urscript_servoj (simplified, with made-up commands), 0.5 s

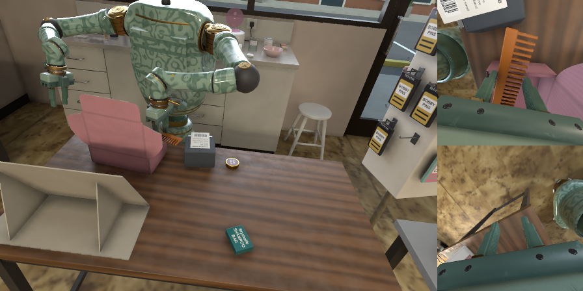R joints 76 63 -78 122 99 -101 0, 438 -279 151, 20 -1 -98, -98 0 -20, 40. L joints 89 46 -98 124 108 -97 20, 380 175 123, -1 -1 -100, 100 4 -1, 47. Torso joints 338. Base. Camera 1089 694 686, -76 -30 -57, -42 90 8
right: servoj([1.3211, 1.1009, -1.3557, 2.1376, 1.7353, -1.7669, 0.0065])
right: rq_move(161)
left: servoj([1.5495, 0.8116, -1.7130, 2.1556, 1.8770, -1.7010, 0.3547])
left: rq_move(146)
set_torso([0.338])
set_base([0.000, 0.000, 0.0000])

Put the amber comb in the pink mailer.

right: servoj([1.3224, 1.0995, -1.3563, 2.1401, 1.7359, -1.7691, 0.0108])
left: servoj([1.5649, 0.4108, -1.7278, 1.8960, 1.9064, -1.6796, 0.6437])
left: rq_move(157)
set_base([0.000, 0.000, 0.0001])
